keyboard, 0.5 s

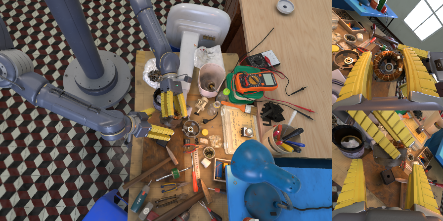R 43 816 262, 72 64 25, 54 -31 -78, 110. L 99 793 285, 15 19 -97, -67 -70 -24, 76. Camera 952, 7 93 36, 100 -7 0

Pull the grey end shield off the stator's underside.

R> d26 f24 w9 i1 q1 j1 L> x10
